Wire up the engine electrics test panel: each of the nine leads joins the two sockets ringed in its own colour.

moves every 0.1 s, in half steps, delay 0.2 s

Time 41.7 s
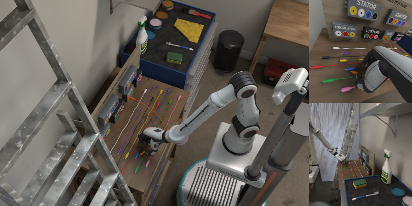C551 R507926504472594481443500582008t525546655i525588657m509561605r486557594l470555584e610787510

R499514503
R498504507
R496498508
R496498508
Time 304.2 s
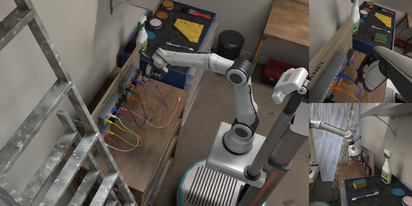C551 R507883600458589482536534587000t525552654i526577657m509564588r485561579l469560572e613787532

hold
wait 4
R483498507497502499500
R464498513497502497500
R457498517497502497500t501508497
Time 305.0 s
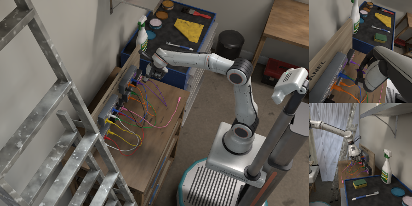C551 R506883600458589482536534587000t525552654i526577657m509564589r485561579l469560572e611788533

R465498515t501509496i502491495
R476498510t501511495i502489494
R485498507t501512494i502488493
R487496506t501511495i502489494
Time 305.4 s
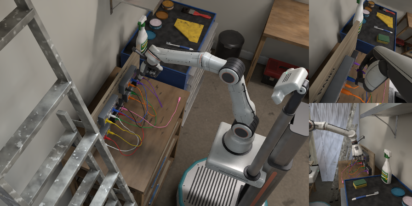C551 R498883603460590481538535586000t525552654i526577657m509564589r485561579l469560572e603792537

R491498505t500507497i501493496m500500499
R494498502
Rt502508496i502492495m499500500
Rt502510496i502490495m500500501
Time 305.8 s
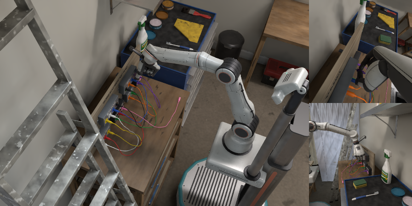C551 R495883604460589481538535586000t524552654i526578657m509564588r485561579l469560572e602793538

Rt502511495i502488494
Rt503516493i503485491r500500501l501500501
R500496500t504524486i505477484m500500501l501499501
R497494499t505528484i506474481
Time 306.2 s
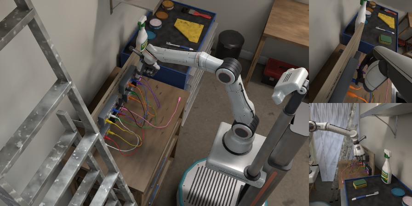C551 R495883604459589481538535586000t524552654i526577657m509564589r485561579l469560572e602793537

Rt505529483i505472480
Rr500500499
R498500501m500500499l500501500
R499504503
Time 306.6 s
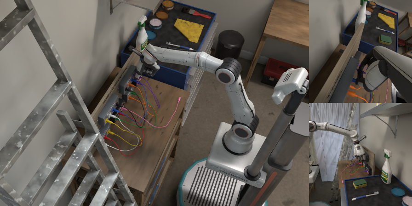C551 R495883604459589481538535586000t524553654i526578657m509564590r485561580l469559573e601793537

R499504503
R499504503
R499502503499500498500
R496498501498500494500
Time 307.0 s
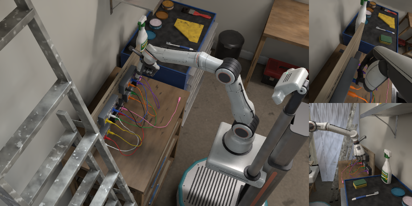C551 R495883604459589481538535586000t523553654i526577657m509564589r486561580l468560572e601793538

R496496501498500492500
R494496502498500494500
R489496505499500496500
R483496507
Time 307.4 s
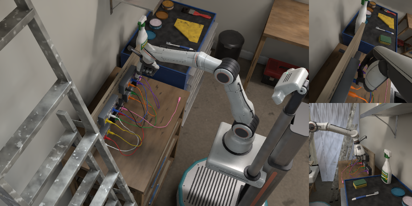C551 R495883604463591480539535585000t523553654i526577657m509564589r486561580l468560572e599794539

R483498507
hold
hold
R495498504t503515493i503485491
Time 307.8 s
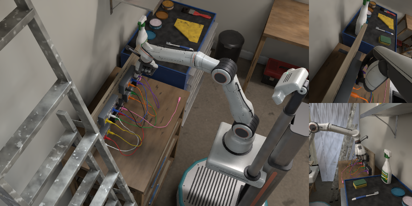C551 R493883605464591480540535585000t523553654i526577657m509564589r486561580l468560572e597795540

R498498501t500500499i500499500
R502498499t500499500i500501500
R504498499t500498500i500502500
R510492499t500498500i500502500
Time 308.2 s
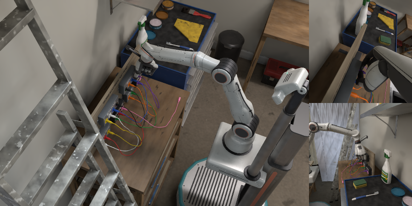C551 R493883605463591480540535585000t522552654i526578657m509564589r486561580l468560572e598795539

R520484498t500497500i499503500
R537476493t501494500i499508499m500498506r500497504l501497503
R555474487t502504500i500496499m499498517r500496514l502496512
R574482481502508499500t502506501i501495500
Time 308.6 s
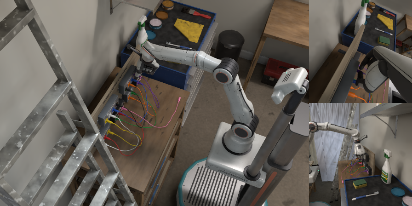C551 R497880604463591480539535585003t523548654i525582657m509564590r486560580l468559573e601793538

R587496475506520498500i501495500
R588514473512532498500t501505500i501495500
R584528474516538497500t500504500i500495500m500500501
R578536476515542495500
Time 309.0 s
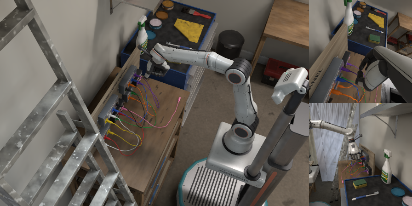C551 R514879600461591490551531580000t525554655i526579657m508562605r486557593l470556584e615786530

R576538476517546493500t500504500
R578542476516546491500t500503498i501495497m500500499
R579546478516546491500t502512493i503487492m500500497r500501497l500500497
R580556481515546489500t501508495i502490494m500500495r500500496l501501496
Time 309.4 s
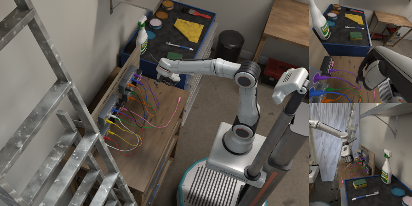C551 R533889596465592516578519560000t525558655i527575657m509561605r486557593l470556584e620784525

R578568482513546488500t500503499i501496498m500500495r500500496l502501496
R577584486513544488500t499500500i500499499m500500495r500500496l501501496
R576594489513542488500t500499500
R567592494509536489500t500496500i500503500m501500500r500500499l500500499
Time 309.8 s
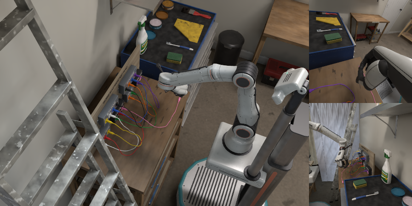C551 R549902594478592533593509536000t524558654i528574657m509561599r486557589l471557580e615786526

R553580496505528490500t500490500i498511500m500500505r500500503l501500502
R535558499504518492500t500487500i498515500m500500507l500499502
R523538499503512495500i498513500m499501506r500500503l500499502
R512516498r500500503l500500502
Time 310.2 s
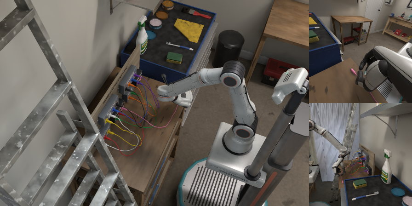C551 R561919593493590542599501516003t524548654i526584657m509561602r486557590l470557580e602791531

Ri499502500r500500503l500500502
R502498499r500500503l500500503
hold
R501502504
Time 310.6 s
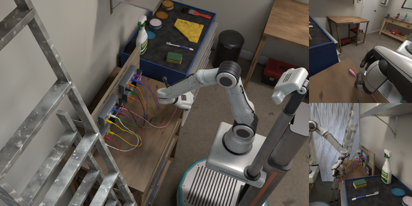C551 R562921593495590542599500513012t524543654i525591657m508562605r486557593l470556583e601792532

R499512517
R497526532
R498538540
R497544539t500501500
R499538523
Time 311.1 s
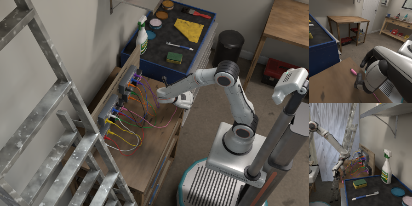C551 R562926598495591542599500513012t524543654i525591657m508562605r486557594l469556584e596795536

R501528510
R503514501
Rt500502500i500498499r500500499
Rt500507499i500492498m500500496r500500496l501500497
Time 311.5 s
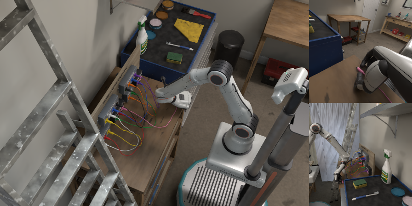C551 R561932602494590542599500513011t525544653i525590656m508562605r486557594l470556584e593798539

Rt501513496i502487495
Rt501514496i502487495m500500495r500500496l501501496
Rt500511497i502490496m500500496r500500496l501501496
Rt500509498i501492497m500500496r500500496
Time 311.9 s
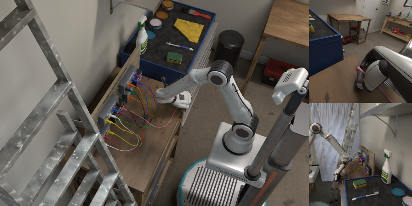C551 R561933602494590542599500513000t526552650i526581652m509562601r486557591l470556581e593798539

Rt500509498i501491497m500500496r500501496l500501497
Rt500510497i501490497m500500496r500501496l500501497
Rt501511497i502489496m500500496r500501496l500501497
Rt501512496i502488495m500500496r500501496l500501497
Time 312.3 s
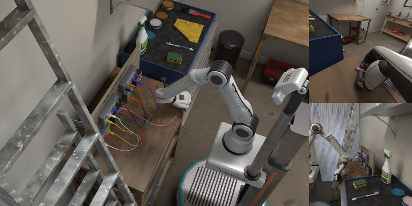C551 R561933602494590542599500513000t526554651i526581653m509562596r486557586l470558577e593798539

Rt501513495m500500496r499501497l500501497
Rt501514494i503487494m500501497r499501497
R504506499
R504502499m500502498r500502499
